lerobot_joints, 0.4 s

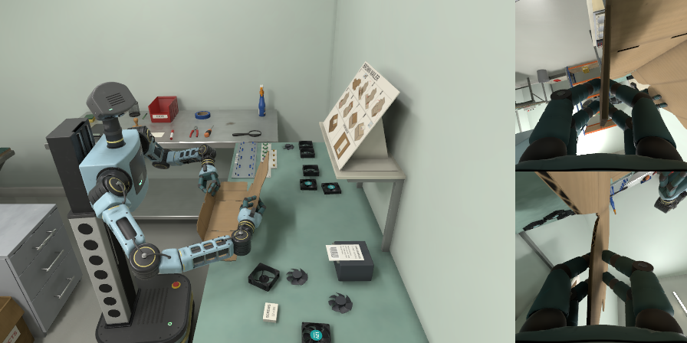R joints 41 50 -44 81 -26 55 20, 567 -147 938, 28 96 5, -89 24 38, 0, tips 18 -6 130, 19 7 130, -19 7 130, -19 -5 130. L joints 5 42 -13 125 -87 72 20, 378 76 855, 4 -87 -48, 96 -11 28, 0, tips 19 7 130, 19 -5 130, -19 -7 130, -19 6 130. Torso joints 588. Base. Camera 509 -1251 1698, 6 87 -49, 100 -8 -3
{"right_j1.pos": 40.7, "right_j2.pos": 50.2, "right_j3.pos": -44.0, "right_j4.pos": 81.5, "right_j5.pos": -25.7, "right_j6.pos": 55.0, "right_j7.pos": 20.1, "right_grip.pos": 0, "right_thumb_x.pos": 18.2, "right_thumb_y.pos": -6.1, "right_thumb_z.pos": 129.6, "right_index_x.pos": 18.6, "right_index_y.pos": 6.5, "right_index_z.pos": 129.6, "right_middle_x.pos": -18.6, "right_middle_y.pos": 7.1, "right_middle_z.pos": 130.4, "right_ring_x.pos": -18.6, "right_ring_y.pos": -5.4, "right_ring_z.pos": 130.5, "left_j1.pos": 4.6, "left_j2.pos": 41.7, "left_j3.pos": -13.1, "left_j4.pos": 124.7, "left_j5.pos": -86.8, "left_j6.pos": 72.0, "left_j7.pos": 19.6, "left_grip.pos": 0, "left_thumb_x.pos": 19.0, "left_thumb_y.pos": 7.1, "left_thumb_z.pos": 129.7, "left_index_x.pos": 18.6, "left_index_y.pos": -5.4, "left_index_z.pos": 130.1, "left_middle_x.pos": -18.6, "left_middle_y.pos": -6.6, "left_middle_z.pos": 129.8, "left_ring_x.pos": -18.6, "left_ring_y.pos": 5.8, "left_ring_z.pos": 130.3, "t1.pos": 587.6, "forward.pos": 0.0, "left.pos": 0.0, "turn_left.pos": 0.0}

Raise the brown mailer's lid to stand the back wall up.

{"right_j1.pos": 40.8, "right_j2.pos": 50.3, "right_j3.pos": -44.1, "right_j4.pos": 81.7, "right_j5.pos": -25.9, "right_j6.pos": 54.8, "right_j7.pos": 20.2, "right_grip.pos": 0, "right_thumb_x.pos": 18.2, "right_thumb_y.pos": 5.4, "right_thumb_z.pos": 124.1, "right_index_x.pos": 18.6, "right_index_y.pos": -9.0, "right_index_z.pos": 120.1, "right_middle_x.pos": -18.6, "right_middle_y.pos": -11.4, "right_middle_z.pos": 119.9, "right_ring_x.pos": -18.6, "right_ring_y.pos": 12.1, "right_ring_z.pos": 120.0, "left_j1.pos": 1.2, "left_j2.pos": 42.0, "left_j3.pos": -11.5, "left_j4.pos": 126.7, "left_j5.pos": -87.5, "left_j6.pos": 69.8, "left_j7.pos": 15.4, "left_grip.pos": 0, "left_thumb_x.pos": 19.1, "left_thumb_y.pos": -4.5, "left_thumb_z.pos": 123.7, "left_index_x.pos": 18.1, "left_index_y.pos": 11.0, "left_index_z.pos": 120.6, "left_middle_x.pos": -18.6, "left_middle_y.pos": 12.6, "left_middle_z.pos": 117.7, "left_ring_x.pos": -19.1, "left_ring_y.pos": -9.5, "left_ring_z.pos": 121.4, "t1.pos": 587.7, "forward.pos": 0.0, "left.pos": -0.2, "turn_left.pos": 0.0}
